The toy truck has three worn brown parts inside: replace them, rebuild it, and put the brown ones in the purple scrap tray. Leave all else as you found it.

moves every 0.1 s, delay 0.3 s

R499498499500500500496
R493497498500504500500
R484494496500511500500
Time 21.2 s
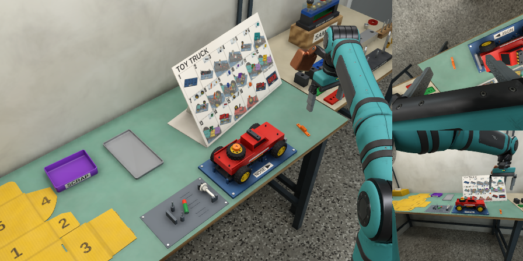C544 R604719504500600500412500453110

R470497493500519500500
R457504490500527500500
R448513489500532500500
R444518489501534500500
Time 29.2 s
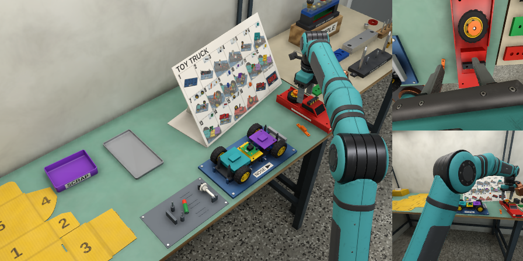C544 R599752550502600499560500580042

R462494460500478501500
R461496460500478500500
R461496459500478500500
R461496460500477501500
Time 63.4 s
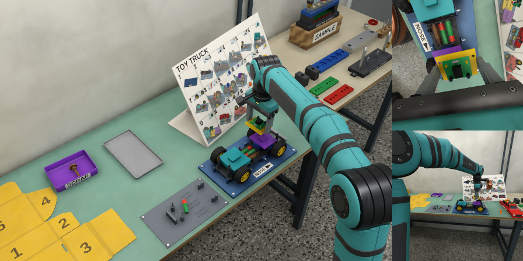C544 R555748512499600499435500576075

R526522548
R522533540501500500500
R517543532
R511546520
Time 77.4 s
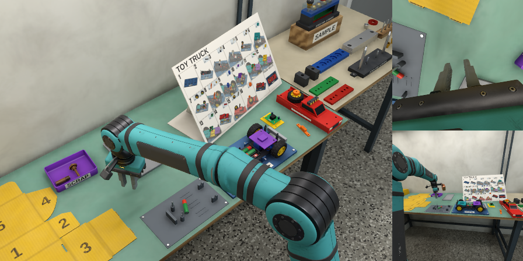C544 R450762455499600501403499526026

R563501484499481500500
R561504485500482500500
R550511487500484500500
R537516490500487500500
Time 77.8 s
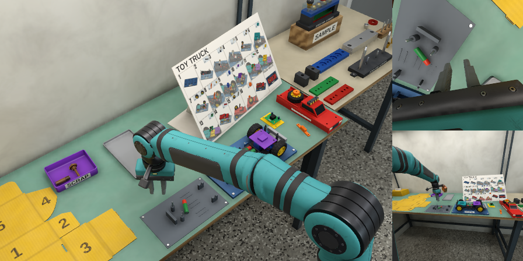C544 R476763448500600500400500498026

R520513495500492499500
R509506498
hold
R501499499500500500500
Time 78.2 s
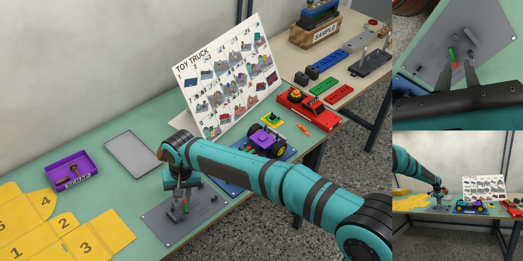C544 R491767445499600500402499482026

hold
R501499499
R500505500
R501512499
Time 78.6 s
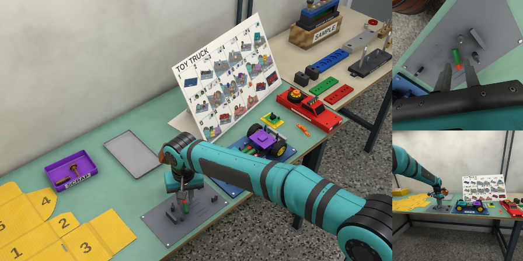C544 R492768444500600500402500480026

R501514499
R501512499
R501507499
hold
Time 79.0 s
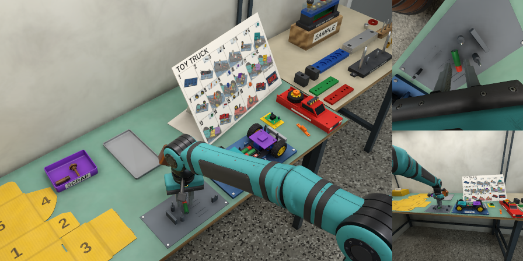C544 R492772444500600500402500480026

hold
hold
R501498500500500500482
hold
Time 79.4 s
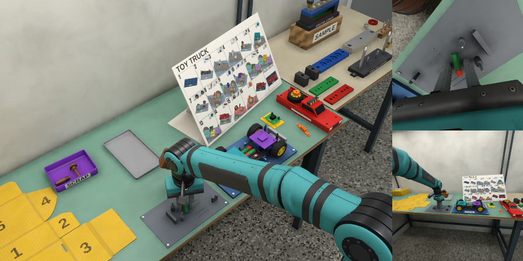C544 R492774444500600500402500480026

hold
hold
R500494499
R500485499500500501495
R502473500500501501500
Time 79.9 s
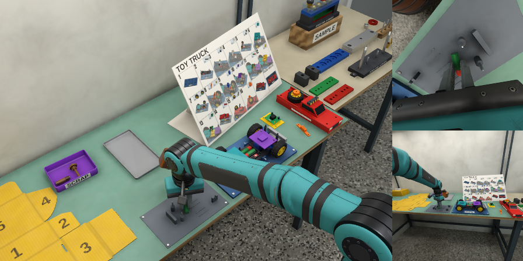C544 R492774444500600500402500480013

R505461502500504500500
R512458509500509500500
R523462519500515500500
R534470528500519500500
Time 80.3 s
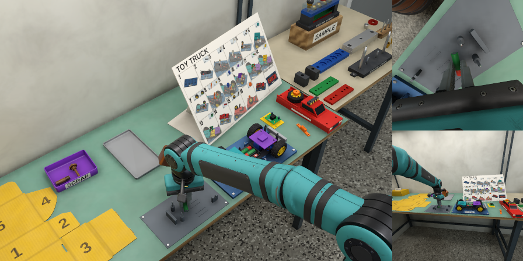C544 R492770444500600500402500480013

R541478532500521500500
R543483534500521499500
R544487535500521499500
R544490536500521499500
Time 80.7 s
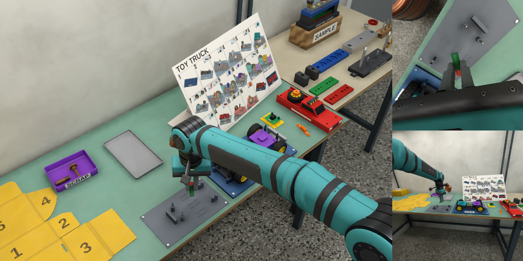C544 R499756450499600500400499497013

R545491536501521499500
R545493536501521499500
R545494536501520499500
R545496536500520499500
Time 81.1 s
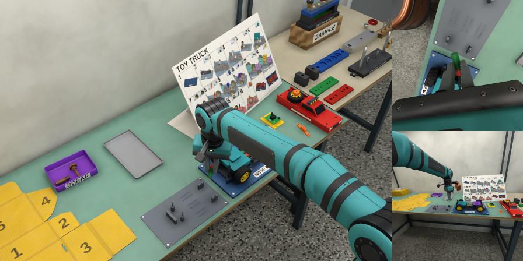C544 R516750465499600499404499527013

R545498536500521500500
R544502536500521500500
R543508536501521499500
R537514530501519499500
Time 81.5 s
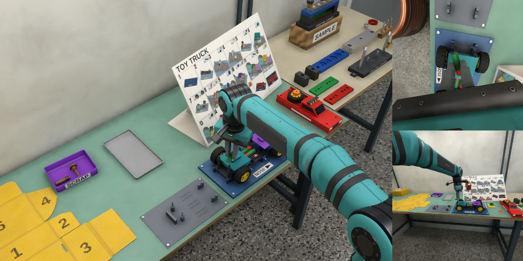C544 R531748476499600500413500548013

R526520521501515499500
R514525510500510499500
R505528504
R501524500
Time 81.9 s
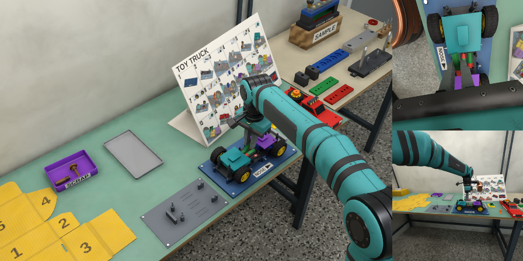C544 R548752490499600500430499572013

hold
hold
hold
R500499499
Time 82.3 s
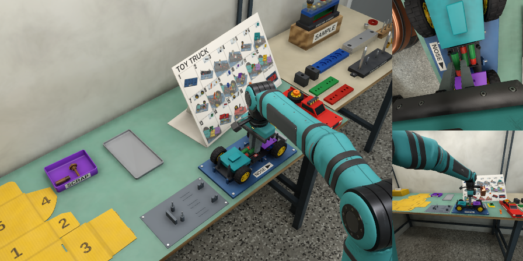C544 R550762492500600500435500576013

hold
hold
R499499499
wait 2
R500499499
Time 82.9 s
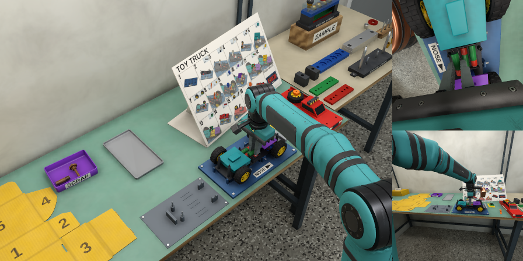C544 R550762492500600500435500576013

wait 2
R500502499501500500500
R500505499502500499500
R500508499
R501508498
